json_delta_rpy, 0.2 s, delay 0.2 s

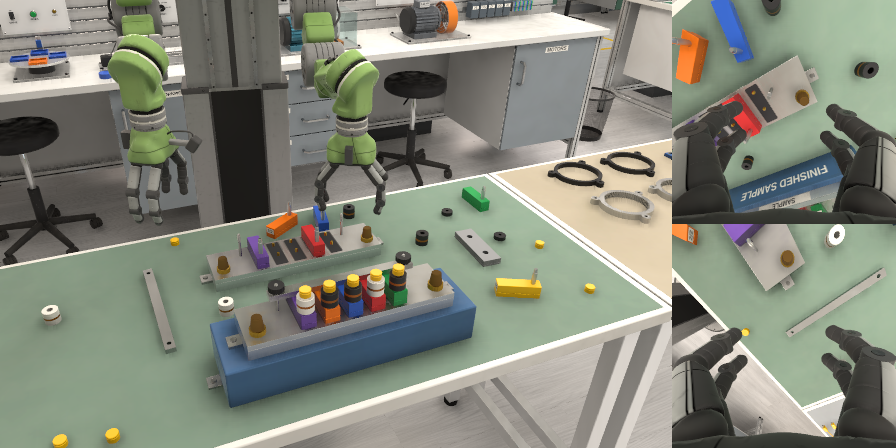R 465 -158 165, -1 -1 -100, 93 -36 -1, 93, tips 18 -55 146, 18 55 146, -18 54 146, -18 -54 147. L 451 200 120, 1 0 -100, 32 95 1, 93, tips 18 55 146, 18 -54 147, -18 -54 147, -18 54 147. Base. Camera 1433 -18 680, -84 16 -52, 19 98 0

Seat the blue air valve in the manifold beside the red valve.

{"left": {"position": {"x": -28.1, "y": -15.7, "z": -5.5}, "rotation": {"roll": 0.1, "pitch": 0.2, "yaw": -18.3}}}
